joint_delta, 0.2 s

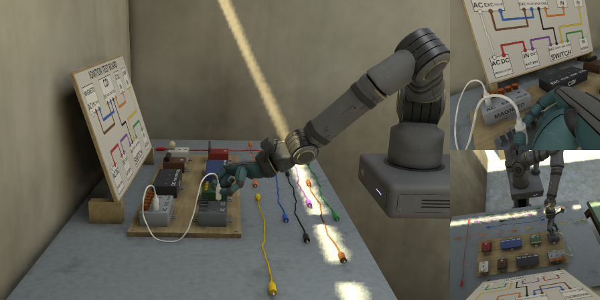R joints -75 55 -52 116 22 -19 99, 562 184 80, 60 50 -62, 64 -77 0, 3, tips 15 27 91, 16 48 92, 6 38 53. Torso joints 522. Base. Camera 536 1273 470, 1 -97 -26, -100 -1 1

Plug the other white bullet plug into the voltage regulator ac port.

R507534507461522510503497t501515491i503486491m500500500 B500500500
